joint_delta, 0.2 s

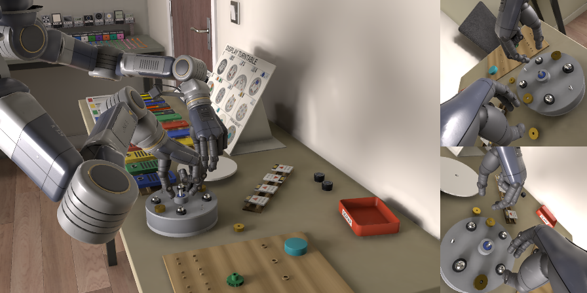R joints 38 61 -98 117 27 -79 63, 419 -45 102, 0 0 -100, 95 30 0, 28, tips 14 25 124, 24 69 125, 6 68 125, -10 41 64, -22 40 58. L joints 45 67 -87 88 90 -62 -40, 488 91 100, 0 0 -100, -23 97 0, 29, tips 15 -25 124, 24 -69 126, 6 -69 125, -10 -40 65, -21 -39 60. Torso joints 588. Base. Camera 344 -1062 596, 15 92 -36, 99 -17 -2

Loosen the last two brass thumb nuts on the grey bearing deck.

R464456459546421396618501t500501500i500499500m500500500r500500500l501500501 L466503513465544464410501t500500500m500500500r500500500l500500499 B500500500
